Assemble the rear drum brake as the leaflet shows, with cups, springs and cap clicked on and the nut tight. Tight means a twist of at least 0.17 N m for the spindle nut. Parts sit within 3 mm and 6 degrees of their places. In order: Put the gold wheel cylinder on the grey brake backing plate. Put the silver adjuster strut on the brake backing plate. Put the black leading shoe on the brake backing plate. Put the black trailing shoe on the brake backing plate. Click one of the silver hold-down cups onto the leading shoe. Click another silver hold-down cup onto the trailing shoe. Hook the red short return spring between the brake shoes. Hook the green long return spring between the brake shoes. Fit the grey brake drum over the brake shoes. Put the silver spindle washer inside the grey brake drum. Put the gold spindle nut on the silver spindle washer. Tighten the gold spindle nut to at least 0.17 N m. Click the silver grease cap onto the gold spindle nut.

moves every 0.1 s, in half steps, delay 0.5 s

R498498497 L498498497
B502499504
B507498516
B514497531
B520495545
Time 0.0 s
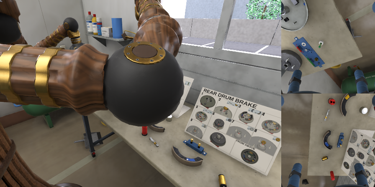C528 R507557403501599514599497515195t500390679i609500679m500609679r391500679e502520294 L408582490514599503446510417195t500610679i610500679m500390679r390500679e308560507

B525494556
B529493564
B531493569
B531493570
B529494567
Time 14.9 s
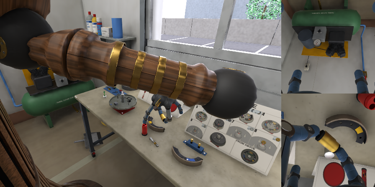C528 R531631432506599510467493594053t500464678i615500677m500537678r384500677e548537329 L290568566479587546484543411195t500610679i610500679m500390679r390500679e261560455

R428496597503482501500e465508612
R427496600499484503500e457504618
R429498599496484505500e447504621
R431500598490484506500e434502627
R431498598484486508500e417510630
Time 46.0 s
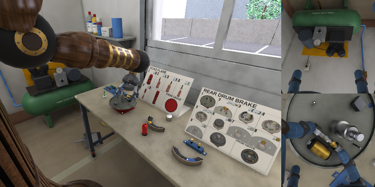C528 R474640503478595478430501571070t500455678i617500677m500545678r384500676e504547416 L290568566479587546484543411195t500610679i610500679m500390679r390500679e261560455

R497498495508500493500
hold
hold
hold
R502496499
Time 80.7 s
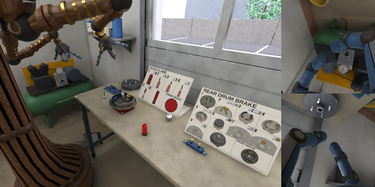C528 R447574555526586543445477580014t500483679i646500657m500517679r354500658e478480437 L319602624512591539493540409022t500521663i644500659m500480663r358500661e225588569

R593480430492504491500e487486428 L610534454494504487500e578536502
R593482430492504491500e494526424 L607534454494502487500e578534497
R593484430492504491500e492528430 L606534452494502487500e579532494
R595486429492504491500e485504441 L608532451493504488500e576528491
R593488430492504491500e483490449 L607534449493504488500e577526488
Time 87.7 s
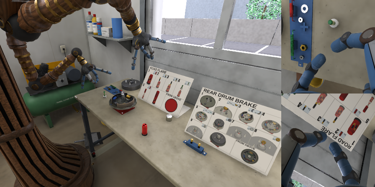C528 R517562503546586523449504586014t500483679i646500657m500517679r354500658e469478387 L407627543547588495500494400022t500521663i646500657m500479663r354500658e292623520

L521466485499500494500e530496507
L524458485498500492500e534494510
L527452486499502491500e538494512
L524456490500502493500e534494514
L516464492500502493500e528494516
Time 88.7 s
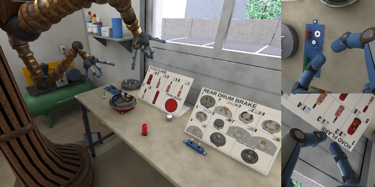C528 R517562503546586523449504586014t500483679i646500657m500517679r354500658e469478387 L421608534557582491497490400022t500521663i646500657m500479663r354500658e307621521

L507474503504502495500e517494525
L505476504e517494527
L503478505503500498500e515492528
L501482506506500499500e510492529
L500484507506500499500e509492530
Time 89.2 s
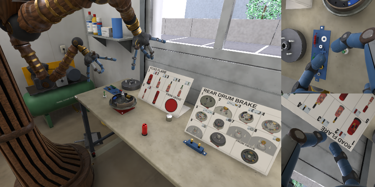C528 R517562503546586523449504586014t500483679i646500657m500517679r354500658e469478386 L425600534560579492496493400022t500521663i646500657m500479663r354500658e312620526

L498486508504500500500e507492531
L495488508504500500500e505494532
L494490509504500500500e504494533
L492494510505502501500e503494531
L492496510505502501500e501492532
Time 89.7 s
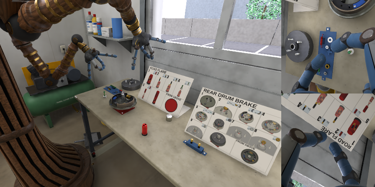C528 R517562503546586523449504586014t500483679i646500657m500517679r354500658e469477386 L427594535562578495496497400022t500521663i646500657m500479663r354500658e315618534

L490498511505500501500e499492533
L487500510504500502500e498492532
L487502510505500504500e497490530
L487504510505500504500e495490531
L487506510505500504500e493492530
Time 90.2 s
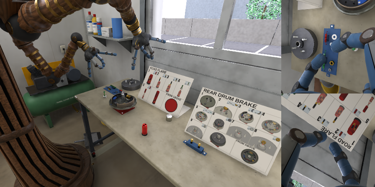C528 R517562503546586523449504586014t500483679i646500657m500517679r354500658e469478386 L426592538562579499495502400022t500521663i646500657m500479663r354500658e315616542

L486506511505500504500e493492530
L486508511505498504500e492492529
L484510512503498505500e491494527
L483510510503500505500e491494527
L483510510505500504500e491494527
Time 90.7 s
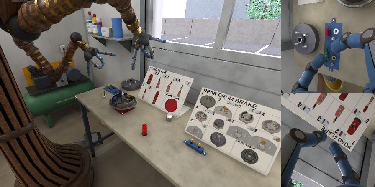C528 R517562503546586523449504586014t500483679i646500657m500517679r354500658e469478386 L423593541560580503496507400022t500521663i646500657m500479663r354500658e313615549

L483510510505500504500e489494525
L485512509503500505500e490492522
L484512508501498506500e491492520
L484512508502498503500e491494520
L484510508502500503500e491494520
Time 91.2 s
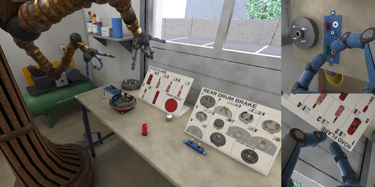C528 R517562503546586523449504586014t500483679i646500657m500517679r354500658e469478386 L420596544556582507496511401022t500521663i646500657m500479663r354500658e310613555

L484510508503500505500e493494519
L485510507e492494514
L485510507502500503500e492494514
L487508506500500504500e494494513
L487506506e496494512
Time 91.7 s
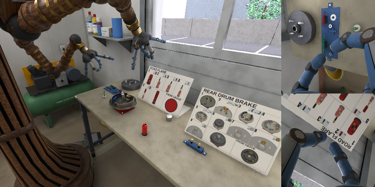C528 R517562503546586523449504586014t500483679i646500657m500517679r354500658e469478386 L416600546553584510496514401022t500521663i646500657m500479663r354500658e306612560

L489506505501498502500e495496510
L489506505502498503500e496496509
L491506501e498496508
L492504502e498498508
L492502502
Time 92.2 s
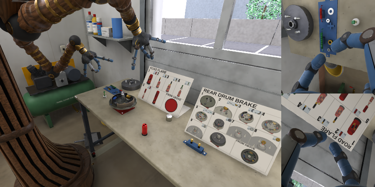C528 R517562503546586523449504586014t500483679i646500657m500517679r354500658e469478386 L413602548550586512496516401022t500521663i646500657m500479663r354500658e303612562

hold
hold
hold
Le503490517
Le501478539
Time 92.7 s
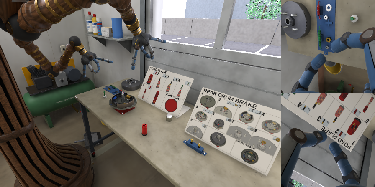C528 R517562503546586523449504586014t500483679i646500657m500517679r354500658e468478386 L411604549549586513497517401022t500521663i646500657m500479663r354500658e302611564

Le499470552
Le498468555
Le500466554
Le501462556
Le501460556
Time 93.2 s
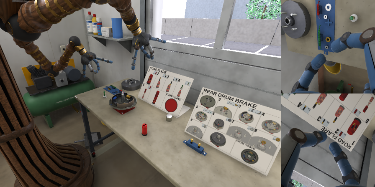C528 R517562503546586523449504586014t500483679i646500657m500517679r354500658e468478386 L411604549548587513497517401022t500521663i646500657m500479663r354500658e301609568

Le502458553
Le502456550
Le502454550
Le504452549
Le506450548
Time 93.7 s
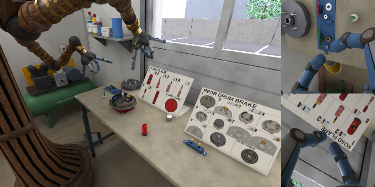C528 R517562503546586523449504586014t500483679i646500657m500517679r354500658e468478386 L411604549548586514497517402022t500521663i646500657m500479663r354500658e301600583

Le507448547
Le507448542
Le507446542
L496500500e509442541
Le509440539
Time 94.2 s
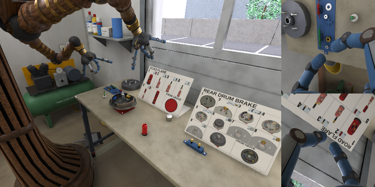C528 R517562503546586523449504586014t500483679i646500657m500517679r354500658e468478386 L411604549548586514497517402022t500521663i646500657m500479663r354500658e302587596

Le513440537
Le512440532
Le511442530
L496498500500500500500
L497498502
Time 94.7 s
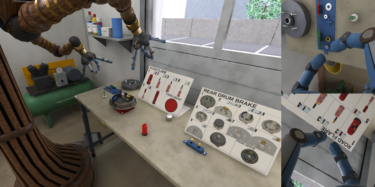C528 R517562503546586523449504586014t500483679i646500657m500517679r354500658e468478386 L411604549549586513497517402022t500521663i646500657m500479663r354500658e304572608

hold
hold
hold
R517492485499500498500 L529496508499500505500
R541488468496500498500e494500487 L563498518498500508500
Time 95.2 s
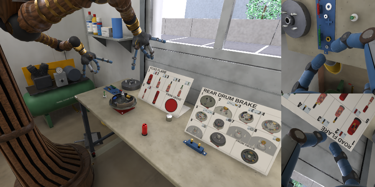C528 R517562503546586523449504586014t500483679i646500657m500517679r354500658e468478386 L411605549548587513497517402022t500521663i646500657m500479663r354500658e305564613

R566488451496502498500e491496482 L583524522499500505500e558490491
R580492442495502496500e491498482 L587554524e545506485
R584494438494502494500e492504484 L575582523500500496500e523528477
R581496437493502492500e497510488 L557598517e512538474
R574500441493502492500e500514493 L542604515495502515500e539522472
R568506447494502494500e505516497 L533604513491502538500e578502467
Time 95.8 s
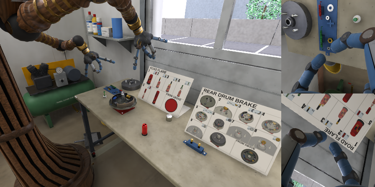C528 R524561498547586521450506586014t500483679i646500657m500517679r354500658e467477383 L420605552545589512496516401022t500521663i646500657m500479663r354500657e315562611

R554510458495502496500 L530594510488500545500e594492462
R536508474 L522580505486500546500e592490458
R520504483 L515572505486500543500e588494452
R506500491499502498500 L507562503492500529500e561502458
R498496497 L500552500497500511500e531512470
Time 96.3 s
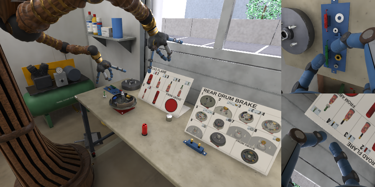C528 R547561481551584516451513586014t500483679i646500657m500517679r354500658e465479378 L438630557536593510494513401022t500521663i646500657m500479663r354500657e327567604

R493494500 L496530500
hold
L498498501
L500498500500500500500
hold
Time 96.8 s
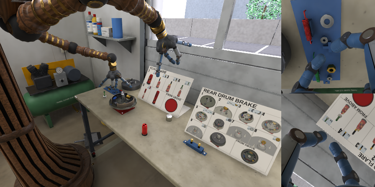C528 R555563475552584514453515587014t500483679i646500657m500517679r354500658e465480378 L442652557500600500492500400022t500521663i646500657m500479663r354500657e345567594

hold
hold
hold
R496494500
L498496501
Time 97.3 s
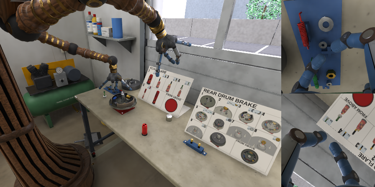C528 R555563475552584513453516587014t500483679i646500657m500517679r354500658e465480378 L442655558500600500492500400022t500521663i646500657m500479663r354500657e345567593

hold
L497498499
hold
L500502500
L508508505
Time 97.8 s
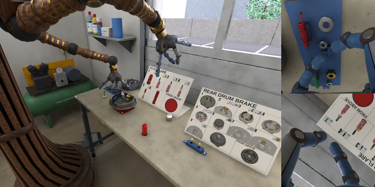C528 R555563475552584513453516587014t500483679i646500657m500517679r354500658e465480378 L442654558500600500492500400022t500521663i646500657m500479663r354500657e345567593

L510512505
L507516503
L501516502t500495500m500505500
L497510499
Lt500495500m500505500
L497498499t500495500m500505500
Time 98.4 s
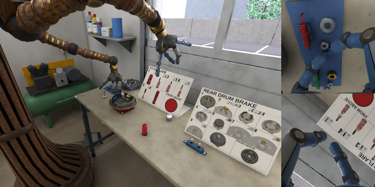C528 R555563475552584513453516587014t500483679i646500657m500517679r354500658e465480378 L443656558499600500492500400022t500521663i646500657m500479663r354500657e346567592

Lt500495500m500505500
Lt500499499m500502498
Lt500497496i497500503m500507494r503500503
Lt500494494i493500506m499510491r508500506
Lt500491494i493500506m500513492
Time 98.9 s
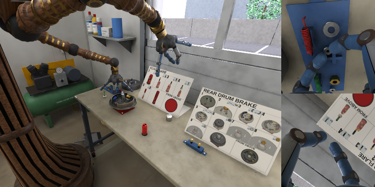C528 R555563475552584513453516587014t500483679i646500657m500517679r354500658e465480378 L444659558500600500492500400011t500515663i646500657m500484663r354500657e347568591

L497492499i492500506r508500506
L497480499i492500506r508500506
L502468499499500498500i492500506r508500505e509484506
L512460493501502497500i492500505m500514489r508500505e516476504
L527448479504508488500i492500505r508500505
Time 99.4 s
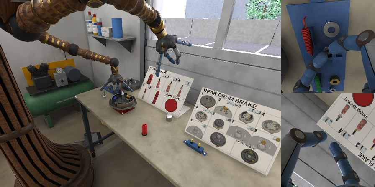C528 R555563475552584513453516587014t500483679i646500657m500517679r354500658e465480378 L444659559500600500492500400010t500515663i642500661m500485663r359500662e347568591

L545434463508518471500i492500505r508500505
R496498500 L558428449512524455500i492500505r509500505
L562430437517528443500r509500504e487496513
L560436426518532445500e496498505
L561444419515534458500e522492489
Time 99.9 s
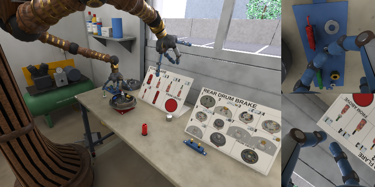C528 R555563475552584513453516587014t500483679i646500657m500517679r354500658e465480378 L447651557502600501490501400009t500513663i630500670m500485665r371500670e348564593

L560454414508532483500e554486465
L556464419507528515500r501500501e590466441
L550472421505524535500e616442421
L542478426501518539500e611440409
L530484433499514538500e597450401
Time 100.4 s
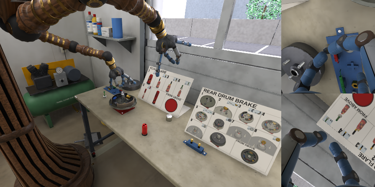C528 R555563475552584513453516587014t500483679i646500657m500517679r354500658e465480378 L465633541544589507470523407009t500513663i621500675m500485665r383500676e348562594

L524488439499512538500e589460388
L522490433500508535500e580476370
L517500417500504528500e569482362
L512510404502500522500e557480358
L498520401e537496384
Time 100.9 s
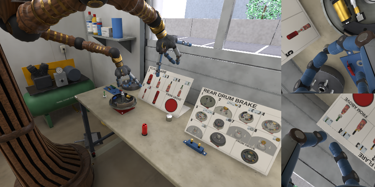C528 R555563475552584513453516587014t500483679i646500657m500517679r354500658e465480378 L478626519526597502445516418009t500513663i621500675m500485665r384500677e375549573

L483532403501500502500e515512421
L476540433
L482536466t500493495m500515488
L489520490
hold
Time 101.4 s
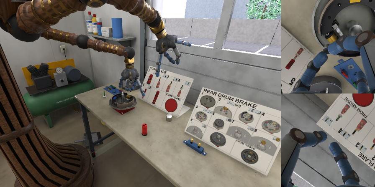C528 R555563475552584513453516587014t500483679i646500657m500517679r354500658e465480378 L483627496498600502439500421009t500513663i621500675m500485665r384500677e391544539

hold
L497498499
hold
L496500500
L494504501499500498500
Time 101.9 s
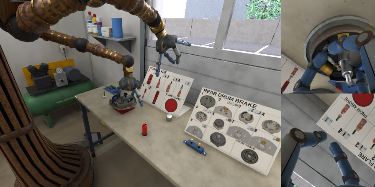C528 R555563476552584513453516587014t500483679i646500657m500517679r354500658e465480378 L479635484498600502439500421009t500514664i621500675m500485664r384500677e391548534

L494506501t500491493m500513490
L494506501
L496506500
L497508499
L497508499
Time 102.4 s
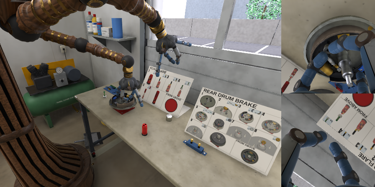C528 R555563475552584513453516587014t500483679i646500657m500517679r354500658e465480378 L479636484498600502439500421009t500514665i621500675m500486664r384500677e390549534

L497510502
hold
hold
hold
L497502502
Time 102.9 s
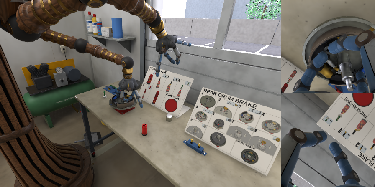C528 R555563475552584513453516587014t500483679i646500657m500517679r354500658e465480378 L479638483498600501439500421009t500514665i621500675m500486664r384500677e390550534

L497506502t500487490i501500499m500518486r498500499
L497510502t500485487m500522482r499500500
L497512502t500484487i499500500m500523481
L497516502i497500501r501500500
L497520502
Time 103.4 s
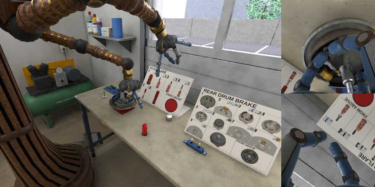C528 R555563475552584513453516587014t500483679i646500657m500517679r354500658e465480378 L479639483498600501439500421009t500514664i621500675m500486664r384500677e390551533

Li496500501r501500500
hold
hold
L498512504
L497506502t500488491m500518487
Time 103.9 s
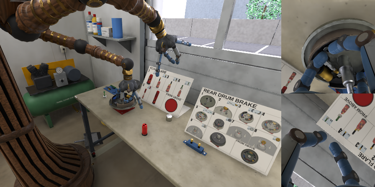C528 R555563475552584513453516587014t500483679i646500657m500517679r354500658e465480378 L479640483498600501439500421009t500514664i619500676m500485664r384500677e390551533

L497502502t500496497m500507496
L497500502t500501500m500499500
Lt500502500
Lt500502500m500497500
Lt500503500m500496500
Lt500504500i502500499m500495500r498500499
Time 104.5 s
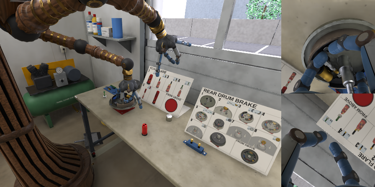C528 R555563475552584513453516587014t500483679i646500657m500517679r354500658e466480378 L479640483498600501439500421009t500514664i616500677m500485664r384500677e390551533

Li510500495m500497500r490500495
Li516500491r483500491
L496486500t500501500i522500487m500498500r483500490
L496468500t500501499i518500489r484500490
L499450517i513500490r487500490e508472514
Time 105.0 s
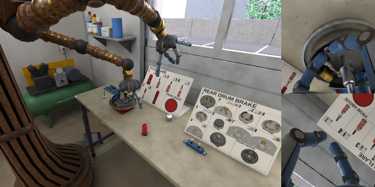C528 R555563475552584513453516587014t500483679i646500657m500517679r354500658e465480378 L479640484498600501439500421015t500518664i616500677m500483663r384500677e390551533

L501442544i507500494r490500492
L498440574
L487444599i503500497r497500497
L478454607500500496500i503500497r495500496
L468468597501500486500e446530600
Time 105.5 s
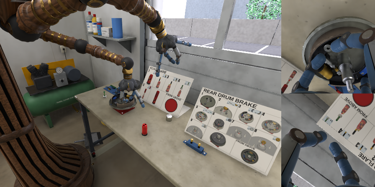C528 R555563475552584513453516587014t500483679i646500657m500517679r354500658e465480378 L479636484498600501439500421022t500521663i641500662m500479663r362500664e390548537

L461478587501500478500i503500497e429560595
L459486579503506470500i506500494r496500496e414572590
L459494572506512464500e400584577
L459498567506514459500e388600558
L455500572511518461500r496500496e377610540
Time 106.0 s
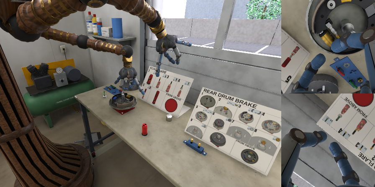C528 R555563475552584513453516587014t500483679i646500657m500517679r354500658e465480378 L477622507502600502439503421023t500521663i640500663m500479663r358500661e382548561

L447506582520524464500e370614520
L439510588529532471500e366608502
L432516593534538486500e385568511
L427524596538542501500e410514541
L425532597538546509500e422480561
